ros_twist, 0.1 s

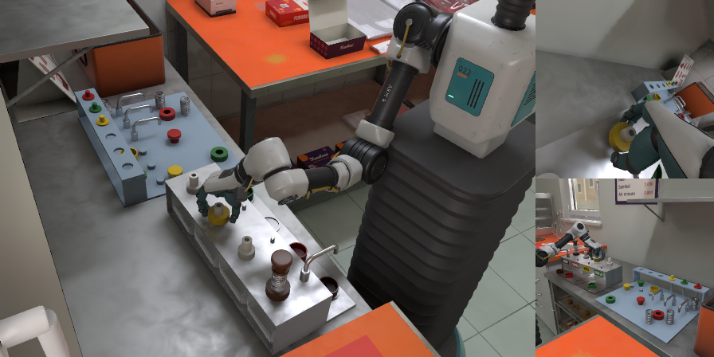R 530 -271 935, 0 1 -100, 43 -90 -1, 50, tips 15 15 125, 24 80 126, 6 80 126, -10 41 57, -22 41 52. Base. Camera 1085 408 1834, -54 -52 -67, -74 67 7

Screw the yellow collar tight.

twist: {linear: {x: 0.002, y: -0.003, z: 0.001}, angular: {x: -0.01, y: -0.02, z: 2.04}}
gripper: {position: 0.058}
thumb: {thumb_x: 0.000, thumb_y: 0.000, thumb_z: 0.000}
index: {index_x: 0.000, index_y: 0.000, index_z: 0.000}
middle: {middle_x: 0.000, middle_y: 0.000, middle_z: 0.000}
ring: {ring_x: 0.000, ring_y: -0.001, ring_z: 0.014}
little: {little_x: -0.004, little_y: -0.005, little_z: 0.010}
cmd_vel: {linear: {x: 0.000, y: 0.000}, angular: {z: 0.00}}
